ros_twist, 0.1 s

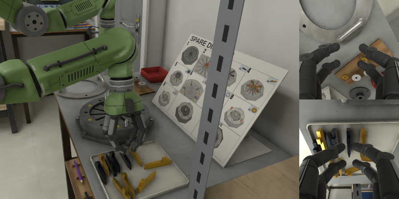R 394 -141 56, 3 -22 -98, 99 15 0, 12, tips 19 -14 146, 18 14 147, -18 14 146, -18 -14 146. L 437 371 110, 0 0 -100, 52 85 0, 34, tips 18 25 147, 18 -25 147, -18 -25 147, -18 25 147. Base. Camera 257 -685 472, 30 84 -44, 95 -31 6

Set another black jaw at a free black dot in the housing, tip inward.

right_twist: {linear: {x: 0.000, y: 0.000, z: 0.000}, angular: {x: 0.00, y: 0.00, z: 0.00}}
right_gripper: {position: 0.012}
right_thumb: {thumb_x: 0.000, thumb_y: 0.000, thumb_z: 0.000}
right_index: {index_x: 0.000, index_y: 0.000, index_z: 0.000}
right_middle: {middle_x: 0.000, middle_y: 0.000, middle_z: 0.000}
right_ring: {ring_x: 0.000, ring_y: 0.000, ring_z: 0.000}
left_twist: {linear: {x: 0.003, y: 0.001, z: -0.002}, angular: {x: 0.00, y: 0.00, z: 0.00}}
left_gripper: {position: 0.034}
left_thumb: {thumb_x: 0.000, thumb_y: 0.000, thumb_z: 0.000}
left_index: {index_x: 0.000, index_y: 0.000, index_z: 0.000}
left_middle: {middle_x: 0.000, middle_y: 0.000, middle_z: 0.000}
left_ring: {ring_x: 0.000, ring_y: 0.000, ring_z: 0.000}
cmd_vel: {linear: {x: 0.000, y: 0.000}, angular: {z: 0.00}}
